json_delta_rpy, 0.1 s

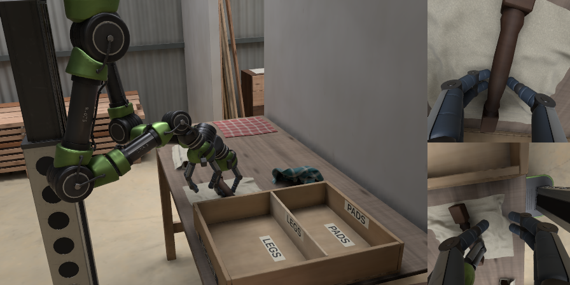R 340 -151 106, 0 0 -100, -100 4 0, 33, tips 0 -26 145, 12 25 147, -12 25 147. L 450 -56 23, 5 1 -100, 99 15 5, 27, tips 0 21 145, 12 -22 146, -12 -25 146. Base. Camera 96 -1283 685, 23 91 -35, 96 -26 -4

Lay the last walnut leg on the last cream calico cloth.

{"left": {"grip": 0.26, "thumb": {"thumb_x": 0.0, "thumb_y": 1.6, "thumb_z": 0.1}, "index": {"index_x": 0.0, "index_y": -1.9, "index_z": 0.1}, "middle": {"middle_x": 0.0, "middle_y": -1.8, "middle_z": 0.1}}}
